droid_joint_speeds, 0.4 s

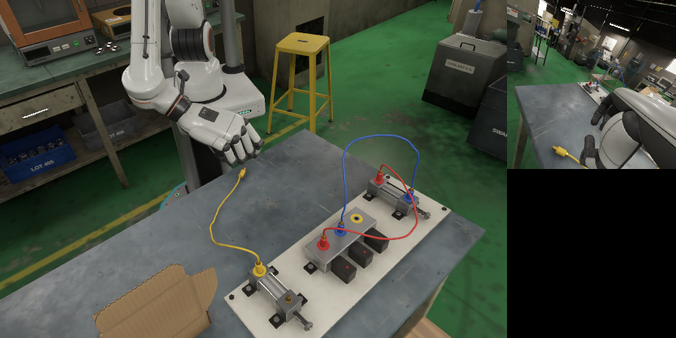R joints 28 8 135 -97 -67 76, 456 2 917, 1 25 -97, 65 74 20, 12, tips 24 43 155, 25 91 157, 9 62 105, -14 57 93, -31 55 85. Torso joints 510. Base. Camera 1126 -182 1476, -72 23 -65, 36 93 -6

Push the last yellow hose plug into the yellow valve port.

[-0.08, 0.39, -0.18, -0.43, 0.12, 0.34, 0.92, 0.000, 0.000, 0.000, 0.000, 0.000, 0.000, 0.000, 0.000, 0.000, 0.000, 0.000, 0.000, 0.000, 0.000, 0.000, 0.000, 0.000, 0.000, 0.000]
